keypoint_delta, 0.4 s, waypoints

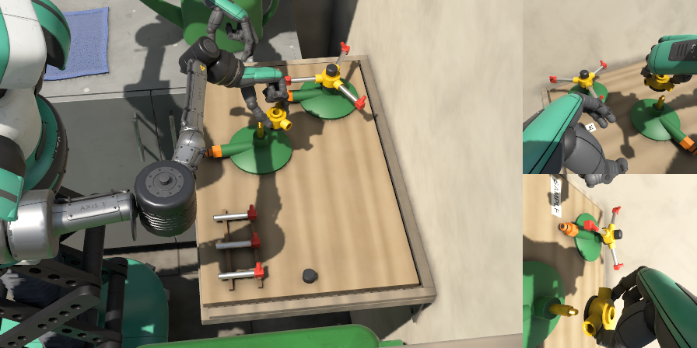R 42 1049 940, 44 79 -42, 69 0 72, 22, tips 15 21 124, 16 70 125, 7 45 62, -10 43 56, -22 42 51. L -60 1039 1110, -6 81 -58, -100 -2 7, 52, tips 15 -14 124, 24 -80 125, 6 -80 125, -10 -40 66, -21 -39 60. Base. Camera 1191, 1 80 60, 100 -1 0

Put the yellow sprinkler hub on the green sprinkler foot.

R482496516476499492465500460t502524494i503476493m500500500r500500500l501499501 L500500500495500500504500500t500501500i500500500m500501500r500500501l500499500 B500500500
